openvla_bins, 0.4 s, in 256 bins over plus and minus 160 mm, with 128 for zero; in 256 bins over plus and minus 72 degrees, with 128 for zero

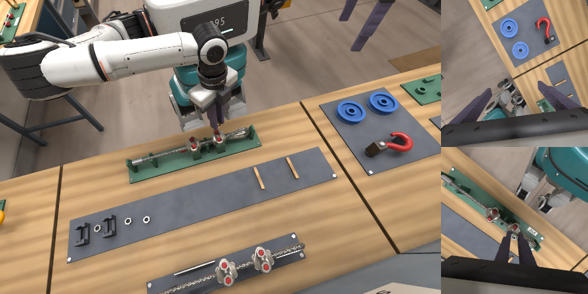R -10 -77 622, 5 49 87, 69 -64 32, 18. L 362 -324 554, 4 48 88, -6 88 -48, 128. Base. Camera 646, -5 -48 -87

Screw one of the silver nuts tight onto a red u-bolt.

129 131 135 128 128 127 0 128 128 128 128 128 128 255 128 128 128
